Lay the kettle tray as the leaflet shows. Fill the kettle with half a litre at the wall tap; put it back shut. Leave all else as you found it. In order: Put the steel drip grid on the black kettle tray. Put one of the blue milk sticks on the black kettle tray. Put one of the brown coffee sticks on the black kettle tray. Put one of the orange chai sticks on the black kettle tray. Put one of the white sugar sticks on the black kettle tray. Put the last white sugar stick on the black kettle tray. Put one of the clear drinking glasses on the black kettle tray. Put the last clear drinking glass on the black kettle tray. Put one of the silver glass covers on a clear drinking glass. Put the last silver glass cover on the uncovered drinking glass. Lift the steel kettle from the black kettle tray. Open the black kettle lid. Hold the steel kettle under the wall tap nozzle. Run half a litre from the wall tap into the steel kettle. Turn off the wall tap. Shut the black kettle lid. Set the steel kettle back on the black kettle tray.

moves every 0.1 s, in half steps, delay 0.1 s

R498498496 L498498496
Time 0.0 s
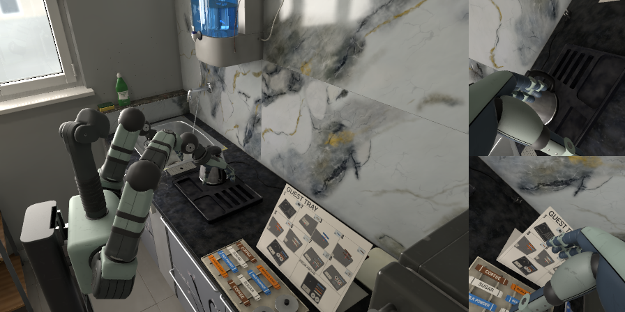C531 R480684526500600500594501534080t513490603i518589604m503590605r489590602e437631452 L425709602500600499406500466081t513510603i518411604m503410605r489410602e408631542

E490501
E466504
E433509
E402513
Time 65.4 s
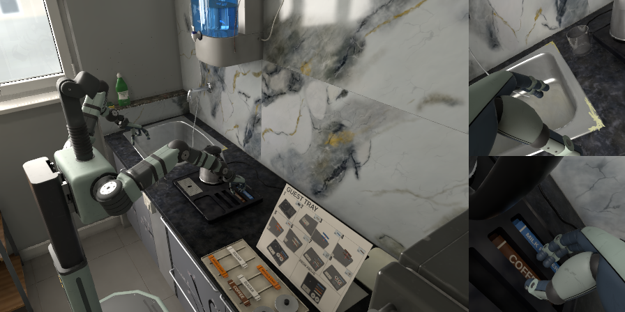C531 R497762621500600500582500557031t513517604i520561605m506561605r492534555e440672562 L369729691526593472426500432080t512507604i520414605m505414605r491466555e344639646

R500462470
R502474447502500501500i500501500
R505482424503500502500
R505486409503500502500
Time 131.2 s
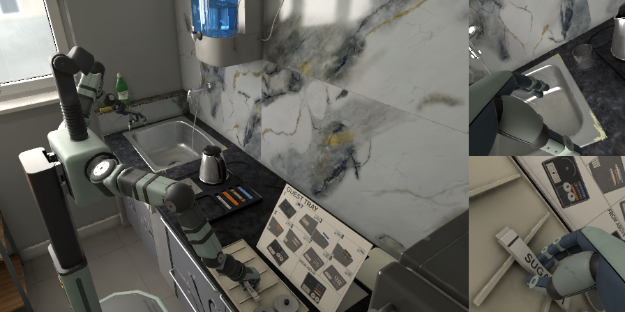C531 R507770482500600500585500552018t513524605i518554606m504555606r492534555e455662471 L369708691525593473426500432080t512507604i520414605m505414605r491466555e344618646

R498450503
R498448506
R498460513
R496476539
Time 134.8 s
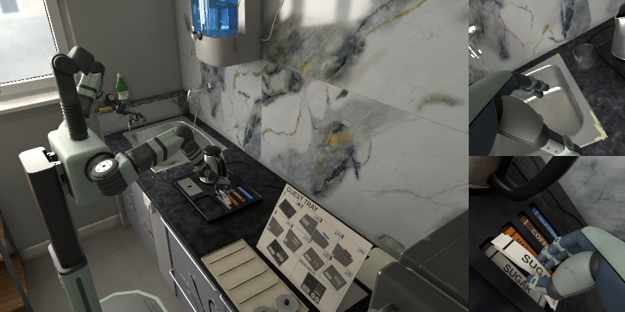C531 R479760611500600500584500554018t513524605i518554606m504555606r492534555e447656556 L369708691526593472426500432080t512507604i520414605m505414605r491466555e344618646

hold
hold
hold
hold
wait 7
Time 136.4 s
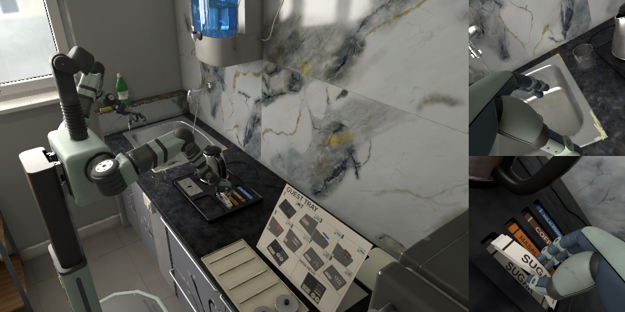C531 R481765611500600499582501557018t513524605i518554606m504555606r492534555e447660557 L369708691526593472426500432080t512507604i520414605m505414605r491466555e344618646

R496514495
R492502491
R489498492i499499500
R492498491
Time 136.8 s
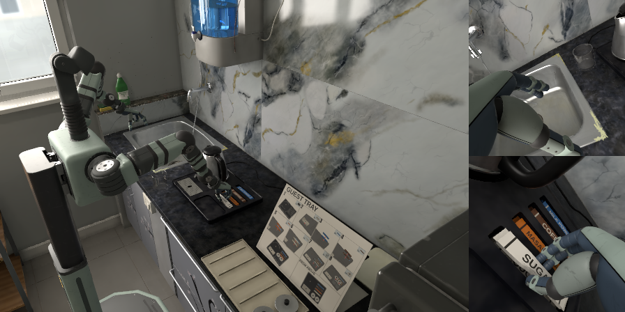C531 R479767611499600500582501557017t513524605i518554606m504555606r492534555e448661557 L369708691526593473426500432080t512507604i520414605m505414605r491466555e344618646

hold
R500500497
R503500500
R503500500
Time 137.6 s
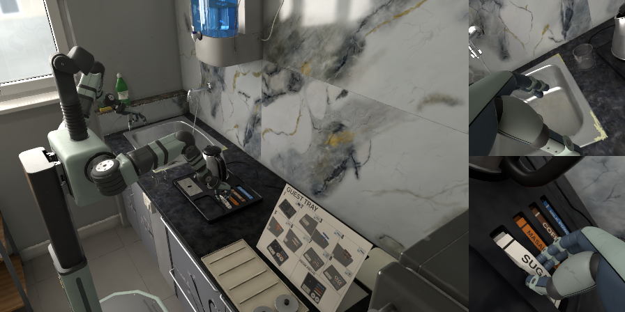C531 R479767611499600500582501557017t513524605i518553605m504554605r492534555e448662557 L369708691526593472426500432080t512507604i520414605m505414605r491466555e344618646

Rt500505499i500500501
Rt500505499
Rt499504499
Rt499501500i498499500
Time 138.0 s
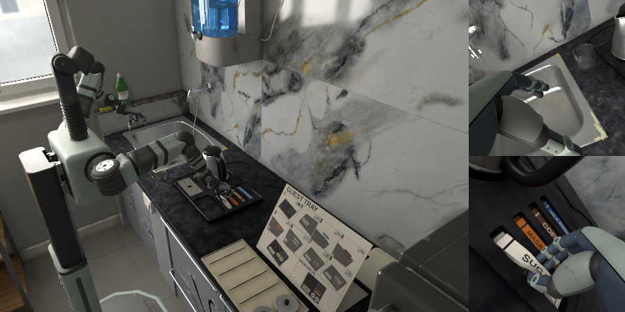C531 R480767611499600500582500557014t513528604i518554606m504555605r492534555e448662557 L369708691526593472426500432080t512507604i520414605m505414605r491466555e344618646

Rt500498500i498499499 Lt500504499i500495498m500498500r500500502
Ri498498499 Lt500512495i499487493m500491496r499498516
Rt501498500 Lt500519489i499481488m499482491r498475538
Rt500498501i500499500 Lt500519487i498481487m498481489r498443537
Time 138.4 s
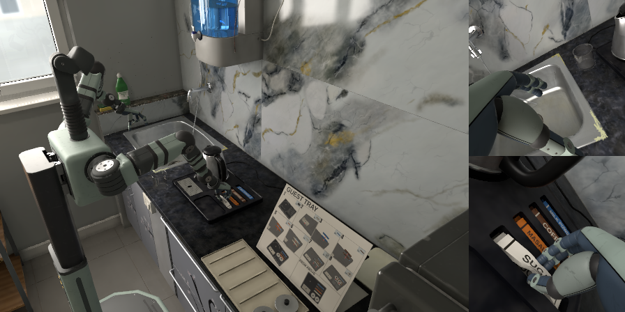C531 R480767611499600500582500557015t513526604i516552605m504555605r492534555e448662557 L369708691526593472426500432081t513518600i519403599m505406601r491464573e344618646

Rt500497501i502501500 Lt499514489i499487490m498486491r499430517
Lm499491494r500449498
Rt499497501 Lt500503497m500495496
Lr500488494
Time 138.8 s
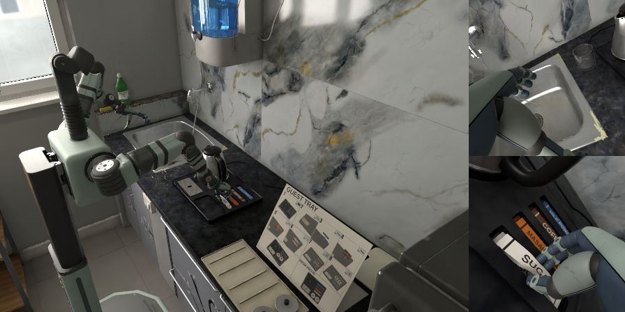C531 R480767611499600500582500557016t513525605i518553605m504555605r492534555e448662557 L369708691526593472426500432081t512531589i518390590m503390592r490396592e344618646

Rt499497500 Lr500493496
hold
Rt500499499
Rt500500499
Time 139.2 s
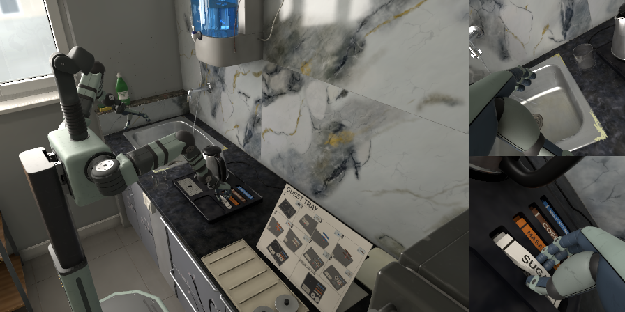C531 R480767611499600500582501557017t513524605i518553605m504554605r492534555e448662557 L369708691526593472426500432081t512531589i518390590m503389591r490389588e344618646

Rt500502499
R500498497t500497500i502504500m502503500
Rt500493501i502508501m502506501
R500494497i502510501m501507501
R500476497i501507500
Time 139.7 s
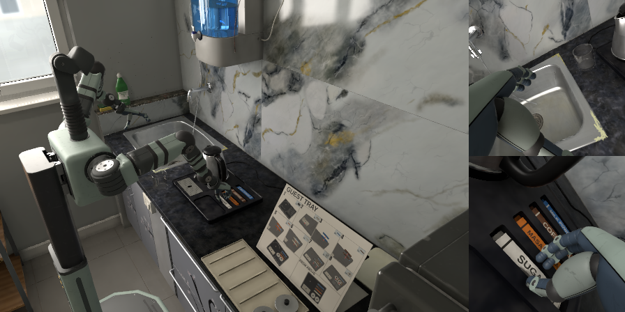C531 R479767611499600500582501557028t513519605i520560606m505560605r492534555e448661557 L369708691526593472426500432081t512531589i518390590m503389591r490389588e344618646

R502458497501498498500i500502500m500502500
R510448493504490495500
R519446484509480492500
R528446469510474490500i500499500e526458449
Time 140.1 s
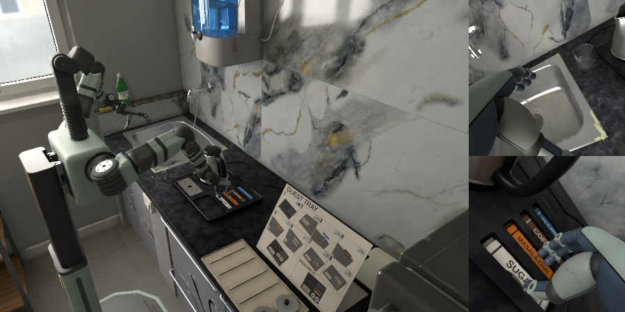C531 R481758610502600502579497561032t513517605i520563606m505561605r492534555e449652553 L369708691526593472426500432081t512531589i518390590m503389591r490389588e344618646

R533448452511472488500
R527452438511472488500
R515454424511474488500
R497464413512478491500
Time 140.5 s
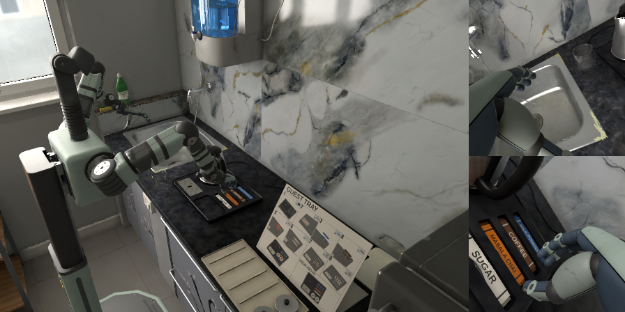C531 R488747599510599511564485576032t513517605i520562606m505561605r492534555e455642537 L369708691526593472426500432081t512531589i518390590m503389591r490389588e344618646

R482476407510482493500
R471488408508486496500
R465498416507492498500
R470502433504496498500
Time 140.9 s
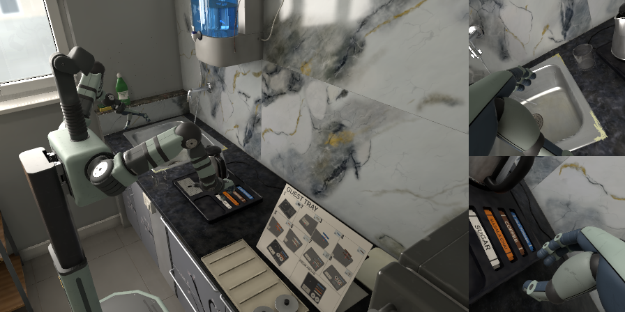C531 R484743580513597520553476581032t513517605i520562606m505562605r492534555e458639521 L369708691526593472426500432081t512531589i518390590m503389591r490389588e344618646

R480500453
R489500474
hold
R498500499
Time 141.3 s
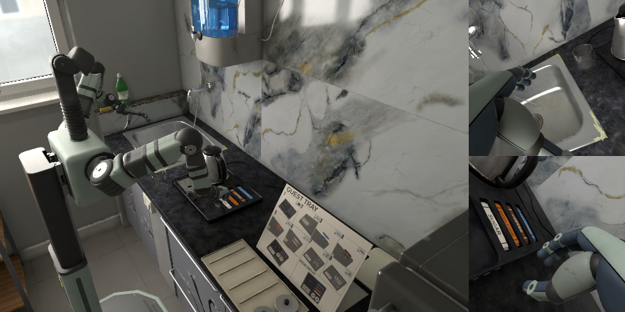C531 R480743572513597521552475582032t513517605i520562606m505561605r492534555e459639516 L369708691526593473426500432081t512531589i518390590m503389591r490389588e344618646

hold
hold
hold
hold
L494500501e486496502
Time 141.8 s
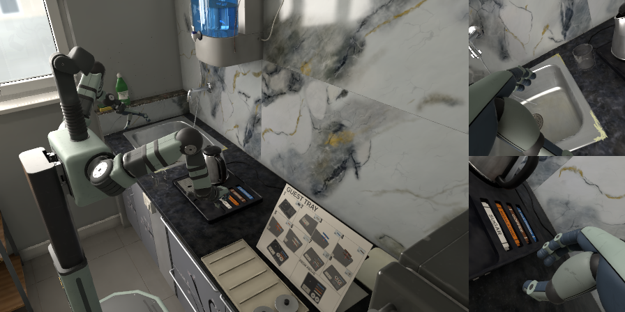C531 R480743572513597521552475582032t513517605i520562606m505561605r492534555e459639516 L369708691526593473426500432081t512531589i518390590m503389591r490389588e344618646

L491502506502498501500e464490501
L488504509503496500500e443486500
L491504506503496500500e427486498
Le419490495
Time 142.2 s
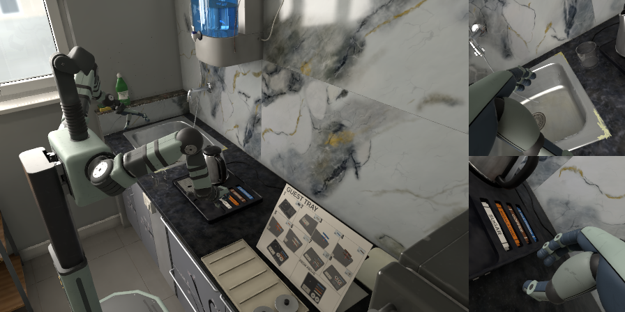C531 R480743572513597521552475582032t513517605i520562606m505561605r492534555e459639516 L367709693526593474428501431081t512531589i518390590m503389591r490389588e332615646

L502496494499500502500e419496495
L507494490497502500500e428502496
L508492489e444506498
L507494490500502500500e464506498
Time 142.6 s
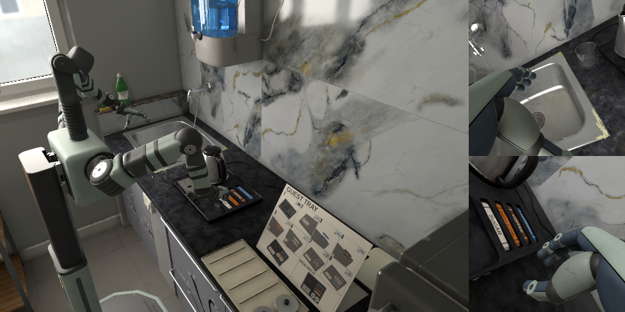C531 R480743572513597521552475582032t513517605i520562606m505561605r492534555e459639516 L369708691526593473427500431081t512531589i518390590m503389591r490389588e316615645

L502496494500502500500
hold
hold
L500498497
hold
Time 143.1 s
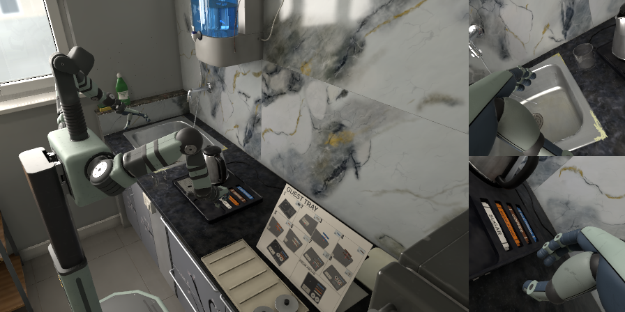C531 R480743572513597521552475582032t513517605i520562606m505561605r492534555e459639516 L369708691525593472427500432081t512531589i518390590m503389591r490389588e314615644

L499504492t500498502i500502502m500503502r500503502
L502520474501502498500t500495505i500506505m500506505r500506505e525500506
L501540456503502500500t500491507i500509507m500509507r500509507e547500510
L492560441504502501500t500490508i500510508m500510508r500510508e554510518
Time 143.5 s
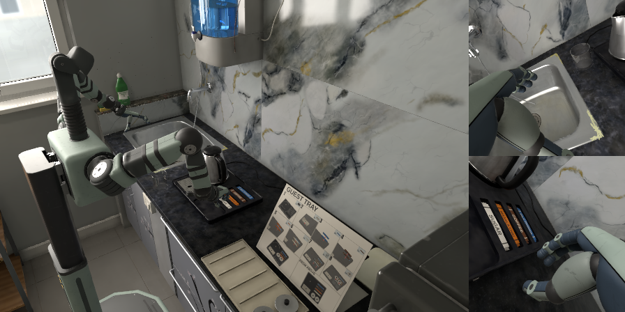C531 R480743572513597521552475582032t513517605i520562606m505561605r492534555e459639516 L369713686525593473426501433081t512527593i518395594m503395595r490394592e319615645

L480574433506504499500t500495504i500502501m500501500r500504503e536526529
L469580432508506499500t500505496i500499499m500499499e504542538
L468582436509510502500t500505496i500503502m500503502r500502501
L481576441511512506500t500500499i500504503m500504503
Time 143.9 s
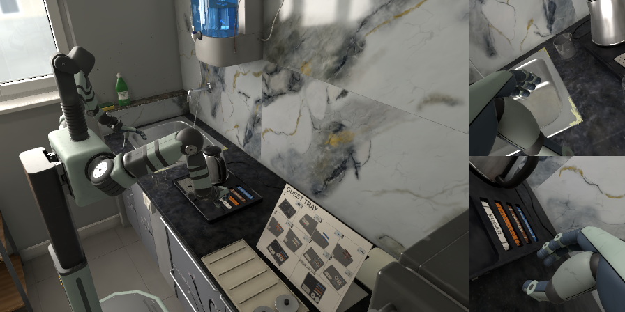C531 R480743572513597521552475582032t513517605i520562606m505561605r492534555e459639516 L364732671523595478422504437081t512526594i518400598m503399598r490400596e322623653

L510564443512516507500t500497502m500504503
L546548445516520509500
L574534448518522513500t500498501
L590520450516524515500t500497502
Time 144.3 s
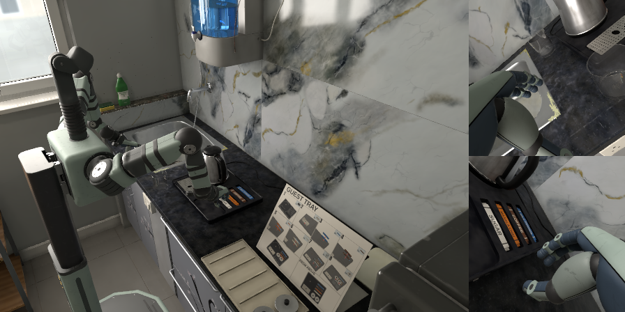C531 R480743572513597521552475582032t513517605i520562606m505561605r492534555e459639516 L375742660513598487413504450081t513522597i518402599m503402600r490401597e329631658

L600510450518524513500t500493504i500504502m500503501
L600504453516522512500t501481507i499512504m500507502
L591504455514520511500t500501500i500499500m500499500
L568504463514518508500t500505498m500497499
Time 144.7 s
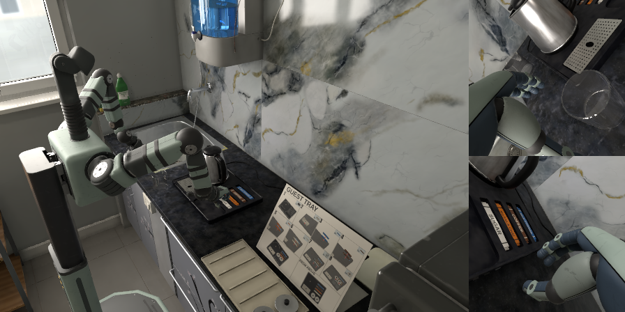C531 R480743572513597521552475582032t513517605i520562606m505561605r492534555e459639516 L393744651503600496407501464081t513510602i517409602m504406602r490401597e354629652

L542504474509512504500t500509497
L517502488503506502500
hold
hold
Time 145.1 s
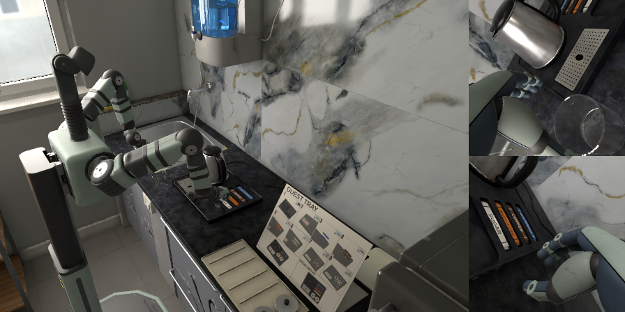C531 R480743572513597521552475582032t513517605i520562606m505561605r492534555e459639516 L399745648500600500405500470081t513519599i518402600m503402600r490401597e362629647

hold
hold
hold
L498500503
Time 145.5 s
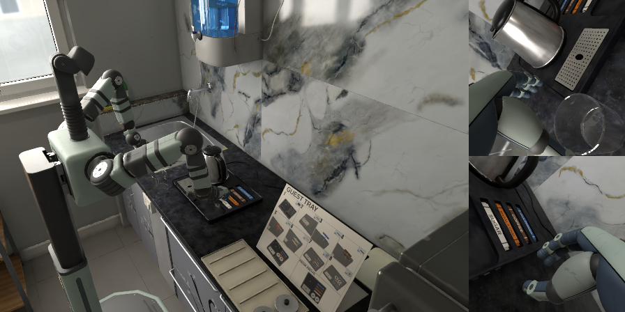C531 R480743572513597521552475582032t513517605i520562606m505561605r492534555e459639516 L398745648500600500405500470081t513519599i518402600m503402600r490401597e362629647

hold
hold
hold
hold
L496514492
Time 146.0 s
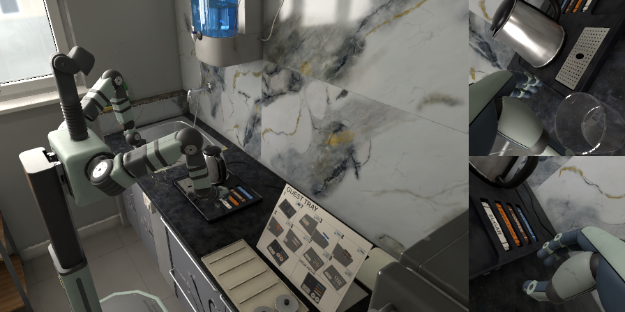C531 R480743572513597521552475582032t513517605i520562606m505561605r492534555e459639516 L398745648500600500405500470081t513519599i518402600m503402600r490401597e361629647

L496532485
L498540486
L499540492
L498536496
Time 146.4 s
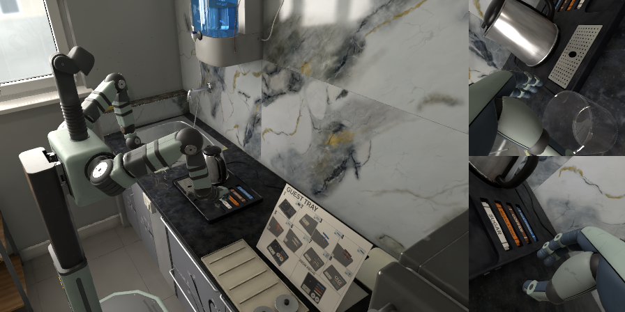C531 R480743572513597521552475582032t513517605i520562606m505561605r492534555e459639516 L398752646500600500405500470081t513519599i518402600m503402600r490401597e365637650

L497528498
L497516498
hold
hold
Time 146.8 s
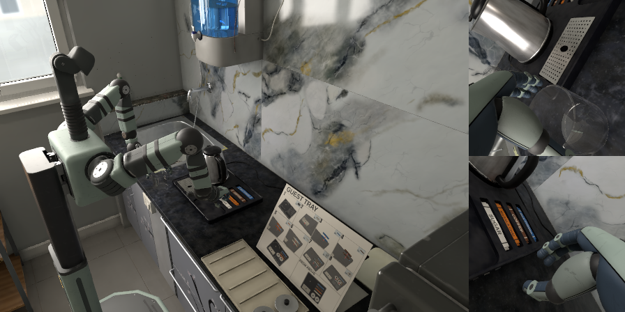C531 R480743572513597521552475582032t513517605i520562606m505561605r492534555e459639516 L398757646500600500405500470081t513519599i518402600m503402600r490401597e366641652

hold
Lt500495502i500506503m500504502r500503502
Lt500491504i500510505m500507504r500507504
Lt500489505i500512505m500510505r500510505
Lt500491504i500512503m500511503r500511503
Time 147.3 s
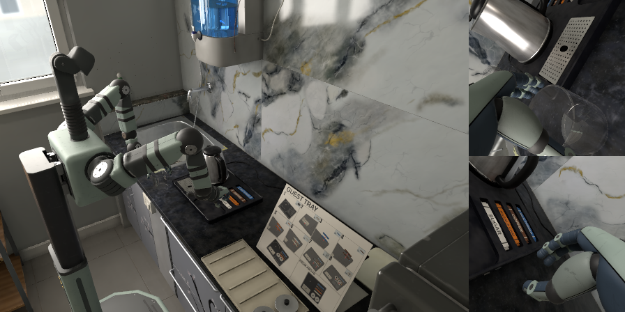C531 R480743572513597521552475582032t513517605i520562606m505561605r492534555e459639516 L398757646500600500405500470081t513514601i518409603m504406603r490406600e366641652

Lt500492502i500510501m500511501r500511502
Lt500498500m500506500r500506500
Lt500503499i500499500m500505500r500505500
Lt500495501i500503500m500501500r500506500
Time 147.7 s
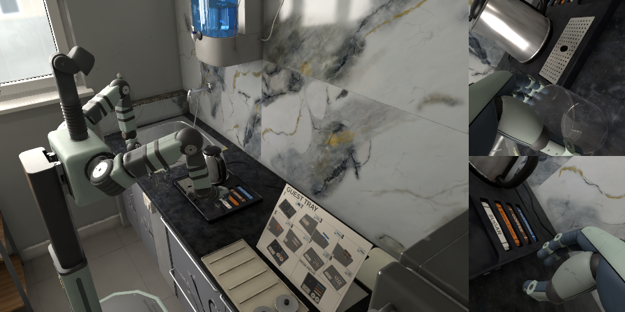C531 R480743572513597521552475582032t513517605i520562606m505561605r492534555e459639516 L398757646500600500405500470077t513508604i518419605m504418605r490418602e366641652

L497498500t500487502i500507501m500503500r500503500
Lt500480503i500511501m500504500r500505500
L497486500t500480502i499512501m500506500
L498466499i499513501m500508501
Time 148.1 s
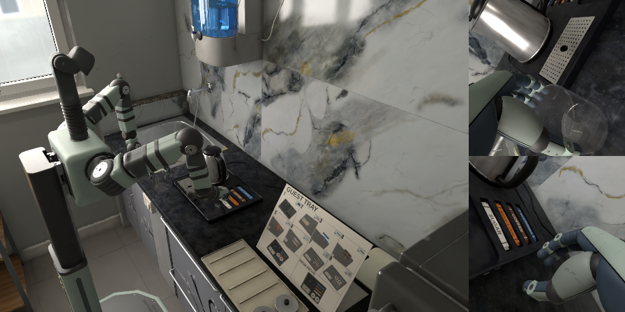C531 R480743572513597521552475582032t513517605i520562606m505561605r492534555e459639516 L398756646500600500405500470072t513504605i518420605m504418605r490422602e366640651

L504452501i499514501m500508500
L516450505
L539462504503504500500r500504500
L568476503501506498500
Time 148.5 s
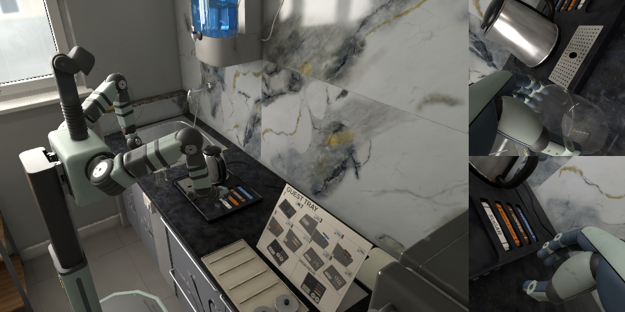C531 R480743572513597521552475582032t513517605i520562606m505561605r492534555e459639516 L401748647500600500405500470072t513504604i518420605m503419605r490422602e366631646

L588486496500506500500
L596492482
L592496464500502500500
L588496453t498481502i499512501
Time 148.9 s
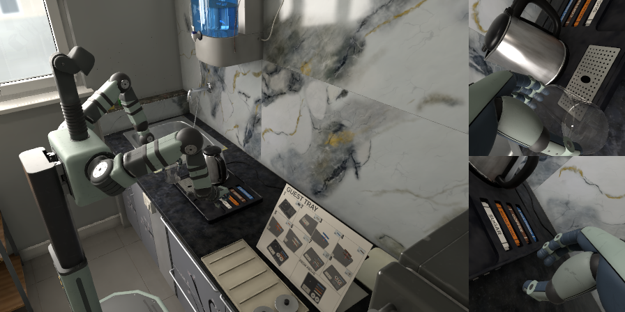C531 R481743572513597521552475582032t513517605i520562606m505561605r492534555e459639516 L422746644500600500403500474072t513505604i518420605m503419605r489422602e376631636

L584494445
L577494437501498498500
L571496431
L569494427500498497500
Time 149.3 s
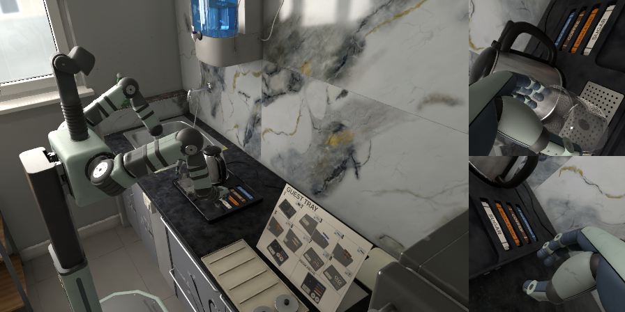C531 R480743572513597521552475582032t513517605i520562606m505561605r492534555e459639516 L438746632500600501404500473072t512505604i518421605m503419605r489422602e386633624

L563494425498496499500e528522466
L560494423500496500500e523528480
L552492427500496500500e521534488
L541492436501496498500e516532495
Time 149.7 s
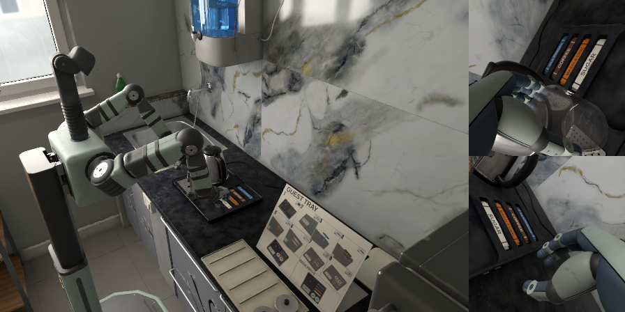C531 R481743572513597521552475582032t513517605i520562606m505561605r492534555e459639516 L453745615500600500404500471072t512505604i518421605m503419605r489422602e391639618

L526496452e514530498
L513502472e510526500
L503504490500500500500e506518502
hold
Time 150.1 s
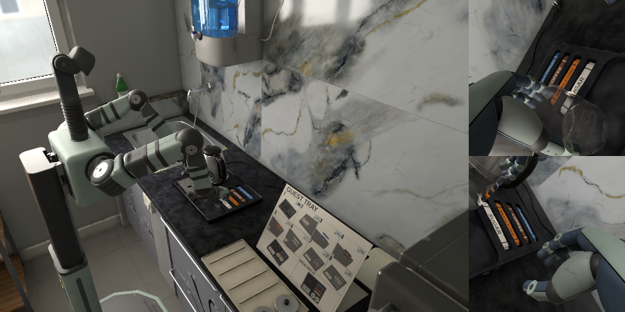C531 R480743572513597521552475582032t513517605i520562606m505561605r492534555e459639516 L459745607500600501405500470072t512505604i518421605m503419605r489422602e393643618

L497496500
hold
hold
L494514498
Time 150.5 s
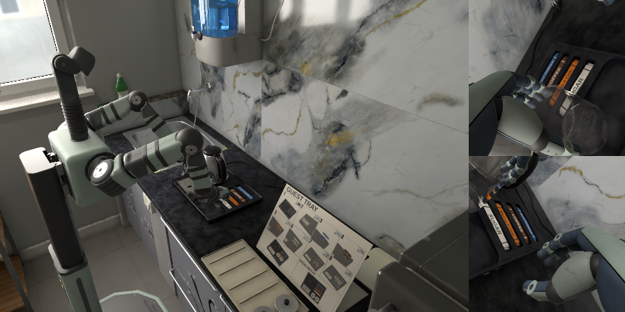C531 R480743572513597521552475582032t513517605i520562606m505561605r492534555e459639516 L459746606500600501405500470072t512505604i518421605m503419605r489422602e393643618

L491528498
L493528500
L497522500498498499500
L497520500e506528509
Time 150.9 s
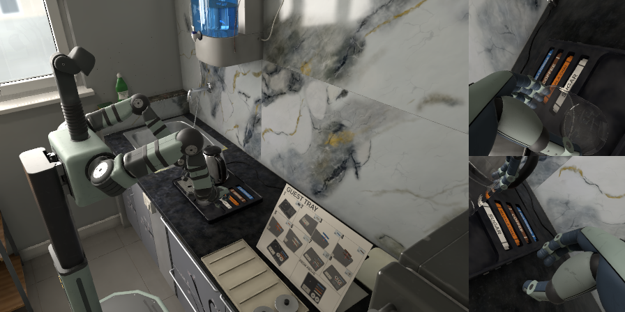C531 R481743572513597521552475582032t513517605i520562606m505561605r492534555e459639516 L458752606500600500405500469072t512505604i518421605m503419605r489422602e395648618

L497518500500500500500e504528511
L496508502
hold
L496500499
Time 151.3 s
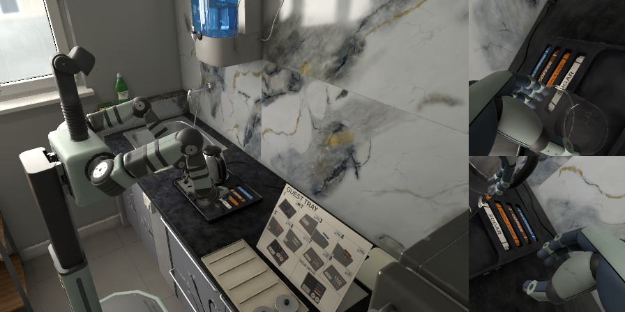C531 R480743572513597521552475582032t513517605i520562606m505561605r492534555e459639516 L458754606500600500405500469072t512505604i518421605m503419605r489422602e395651619

hold
L497502500t500486502i499509501m500505500r501503500
Lt500495501i500503500m500502500r500501500
Lt500501500i500499500m500499500r500499500
hold
Li500499500m500499500r500499500
Lt500499500i500499500m500499500r500498500
Lt500501500i500497500m500497500r500497500
Lt500505498i500493499m500492500r500492500
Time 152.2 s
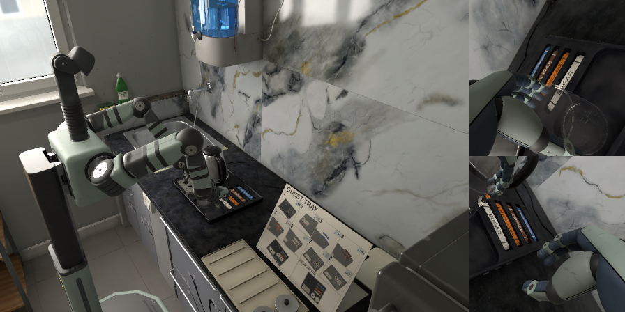C531 R480743572513597521552475582032t513517605i520562606m505561605r492534555e459639516 L458754606500600500405500469080t512509604i518416605m503416605r489419602e395651619

Lt501509496i500490497m500490498r500486498
Lt501512493i500489495m500489496r500485496
Lt500509495i500490495m500491495r500489495
Lt500503498
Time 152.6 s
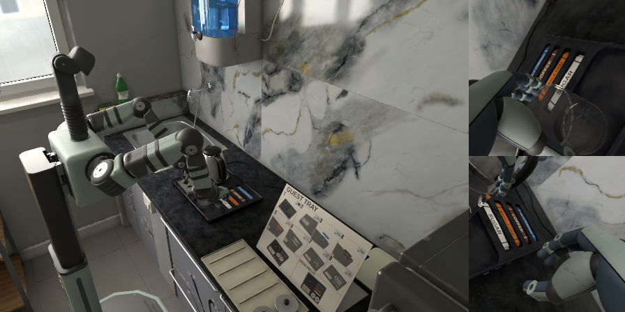C531 R480743572513597521552475582032t513517605i520562606m505561605r492534555e459639516 L458755606500600500405500469081t513520598i518405601m503405602r489404599e395651619

L498492499
L497472500
L494450501t501500500
L490440507500498500500t499500500
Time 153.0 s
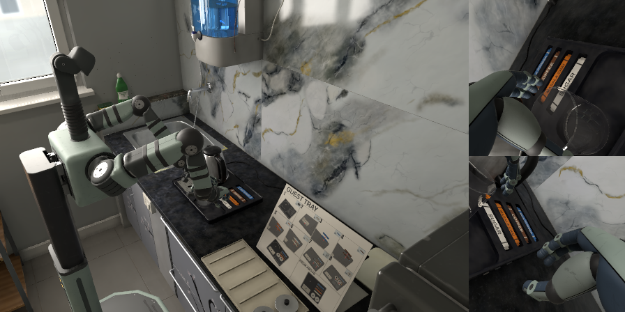C531 R481743572513597521552475582032t513517605i520562606m505561605r492534555e459639516 L458749606500600500405500469081t513519598i518402599m503402600r489402597e394647620

L480444517500496500500t499500500
L457458540500492500500
L437468561498490499500
L426474572500488500500
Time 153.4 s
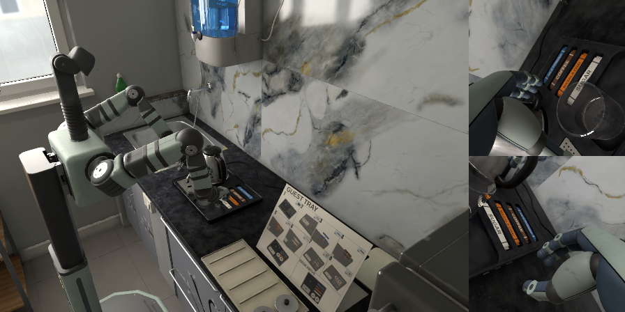C531 R480743572513597521552475582032t513517605i520562606m505561605r492534555e459639516 L448739616501600500407500463081t512519598i518402599m503402600r489402597e387637626

L426476572500488500500t501500500
L441478559500490500500
L458482539499492502500
L477490520
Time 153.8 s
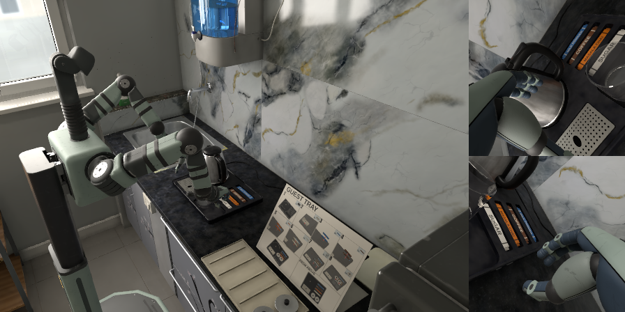C531 R480743572513597521552475582032t513517605i520562606m505561605r492534555e459639516 L437735627500600499410500457081t513519598i518402599m503402600r489402597e377630634

L492496507
hold
hold
B500500499
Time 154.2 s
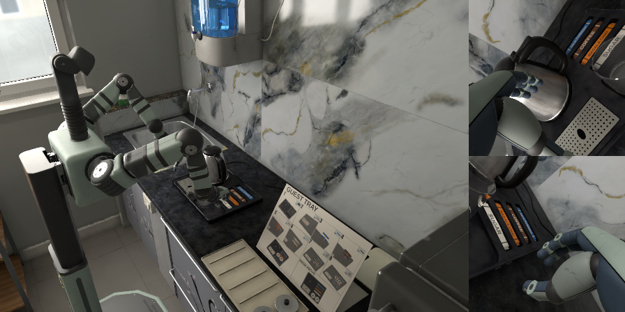C531 R481743572513597521552475582032t513517605i520562606m505561605r492534555e459639516 L437734628500600499410500457081t513519598i518402599m503402600r489402597e376629635

B500500490
B499500473
B499500456
B499500445
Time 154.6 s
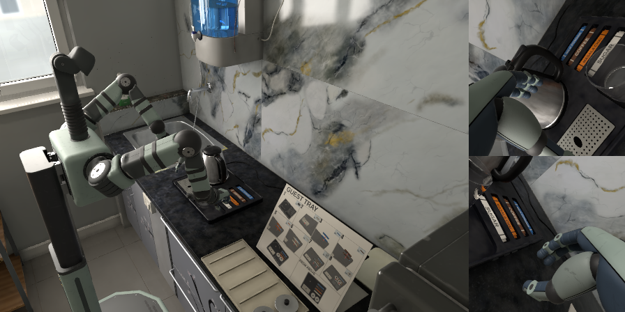C531 R482743562515597520558475578032t513517605i520562606m505562605r492534555e457639507 L442735621500600499407500464081t513519598i518402599m503402600r489402597e383629632

B499500439
B499500442
B499500451
B499500465
